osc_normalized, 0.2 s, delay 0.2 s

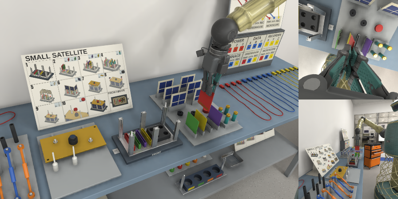R 562 -242 1019, 0 0 -100, -46 -89 -1, 2. Camera 333 580 1518, 42 -70 -57, -82 -56 9

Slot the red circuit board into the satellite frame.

[0.149, 0.243, -0.002, 0.000, 0.000, 0.000, 1.00]
